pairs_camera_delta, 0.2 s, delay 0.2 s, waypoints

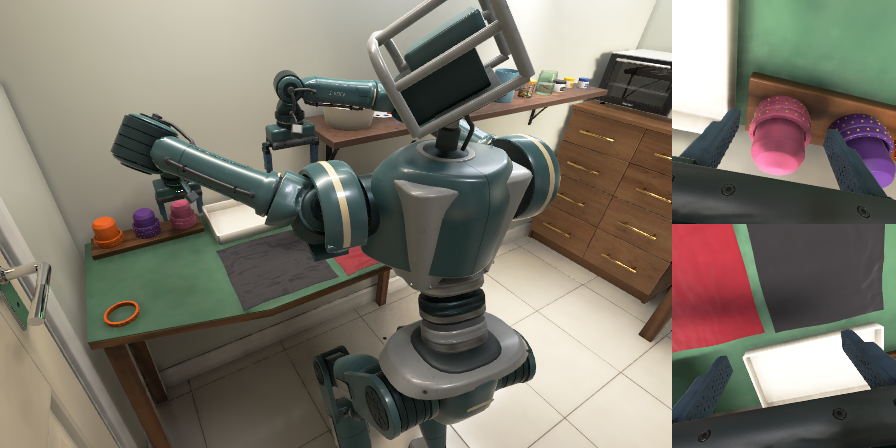R -112 -136 945, -2 84 55, -87 25 -42, 110. L -438 -34 1052, -18 65 74, -86 26 -44, 84. Base. Camera 1374, 2 -83 -55

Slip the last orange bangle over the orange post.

R: position x=+0 y=+0 z=+1 rotation rx=-0.1 ry=+0.6 rz=+0.6 | L: position x=+11 y=+2 z=-20 rotation rx=-0.5 ry=+0.1 rz=+0.2 | base forward=+0 left=+0 turn_left=+0.0
